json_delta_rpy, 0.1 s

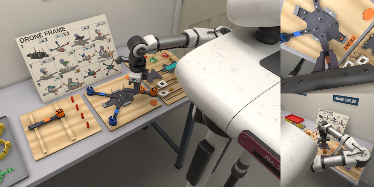R 576 65 83, 0 0 -100, 70 -71 0, 14. Base. Camera -48 486 800, 58 -41 -70, -56 -83 2

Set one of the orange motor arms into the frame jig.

{"arm": {"grip": 0.00}}
